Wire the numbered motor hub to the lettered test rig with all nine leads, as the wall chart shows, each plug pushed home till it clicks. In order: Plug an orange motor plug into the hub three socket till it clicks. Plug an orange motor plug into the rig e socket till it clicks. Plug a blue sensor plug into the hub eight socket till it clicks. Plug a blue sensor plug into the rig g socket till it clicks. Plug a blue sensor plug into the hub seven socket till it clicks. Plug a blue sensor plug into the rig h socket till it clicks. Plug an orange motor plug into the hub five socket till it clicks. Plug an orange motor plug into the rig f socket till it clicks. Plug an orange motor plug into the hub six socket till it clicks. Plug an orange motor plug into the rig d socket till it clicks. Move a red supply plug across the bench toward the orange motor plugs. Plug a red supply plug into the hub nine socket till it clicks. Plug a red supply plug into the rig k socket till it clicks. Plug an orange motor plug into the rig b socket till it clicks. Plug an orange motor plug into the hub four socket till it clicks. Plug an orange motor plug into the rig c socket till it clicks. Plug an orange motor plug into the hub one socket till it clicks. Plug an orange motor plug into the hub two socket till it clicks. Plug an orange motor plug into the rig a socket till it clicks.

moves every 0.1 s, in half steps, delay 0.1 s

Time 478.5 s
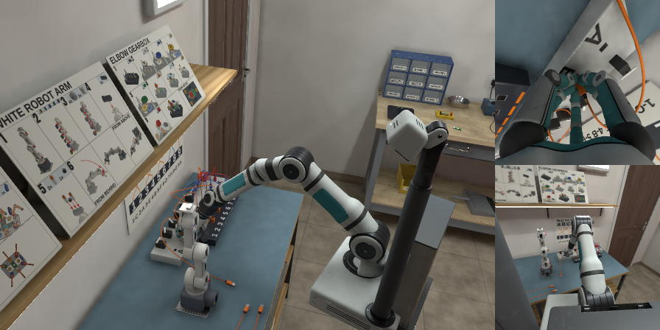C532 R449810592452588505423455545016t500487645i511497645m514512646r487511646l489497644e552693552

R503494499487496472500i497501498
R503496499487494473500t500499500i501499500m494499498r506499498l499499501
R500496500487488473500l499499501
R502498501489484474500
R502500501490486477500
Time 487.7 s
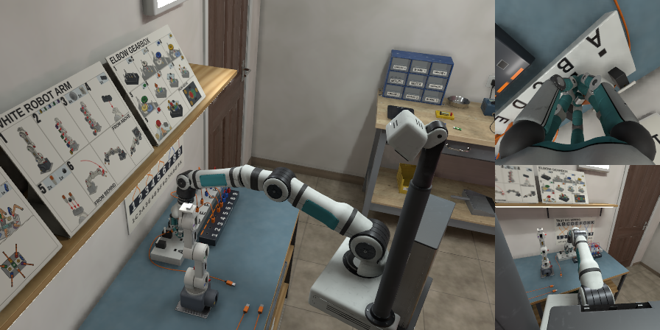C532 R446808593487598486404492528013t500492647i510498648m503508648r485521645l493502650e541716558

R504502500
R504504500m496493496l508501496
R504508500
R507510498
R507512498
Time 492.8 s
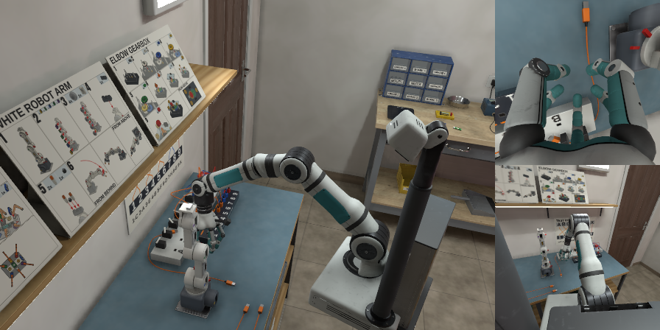C532 R479800562514594470403506475048t500468646i532491647m519527646r481525646l469490647e552689547

R557520447488470482500
R559522448488470482500
R558526450487470484500
R552530454487474484500i499500500l501501500
R546532458488476487500
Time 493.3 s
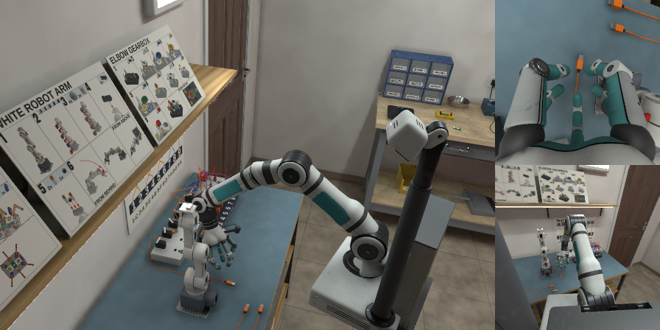C532 R496808547539585466417516446048t500468646i531491647m519526646r481525646l469490647e548691543

R536532469491482490500
R526526478494488493500
R513516488497494497500
R506504496
hold
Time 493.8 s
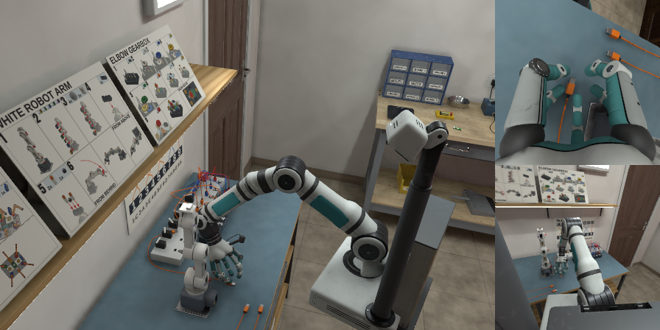C532 R502814541547581466424518437048t500468646i530491647m519526646r481525646l470491647e546695541

R502498501500500500500
hold
R501506498499498497500
R498516493498498495500
R497522492498500495500
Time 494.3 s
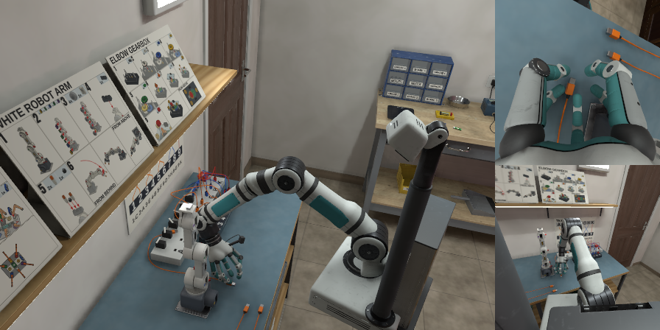C532 R502815541549580466425519436048t500468646i530491647m519526646r481525646l470491647e544697541

R499522497i499500500l501500500
R500516500t500503500i496501500m498497500r502497500l504501500
R499508502t500506500i492502500m496494500r504494500l508502500
R499504502t500509500i490503500m494492500r506492500l510503500
R501504503t500511500i489503499m493491500r507491500l511504499
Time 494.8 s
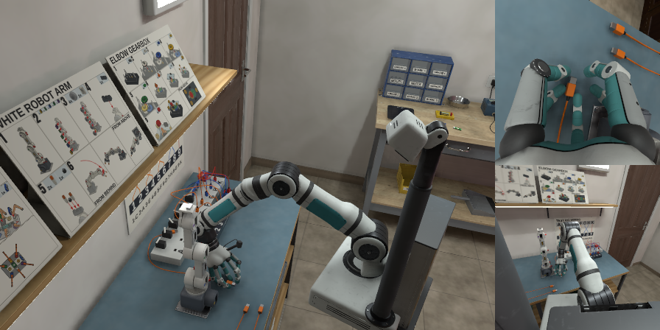C532 R501819540550579465425519436040t500472646i525492647m516523646r484522647l474492647e542701541

R499502504t500511501i489503500m493491500r507490500l506502500
R499500504t500509500i495502499m497496500r503495499l498500499
R499500502t500504500i495502500m497496500r503493499
R499502502t500501499i498501499m499498499r501495498l504504498
R499502504t500503498i494502497m496495497r504491496l509506497
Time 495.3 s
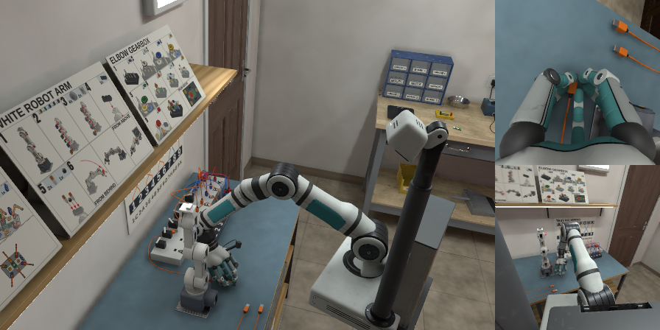C532 R500820541550579465425519436018t500484647i515495647m510514647r491516647l479490646e541702542

R499502504t500504498i493502496m496494496r504491495l510507497
R499502502t500504498
R499500502
hold
hold
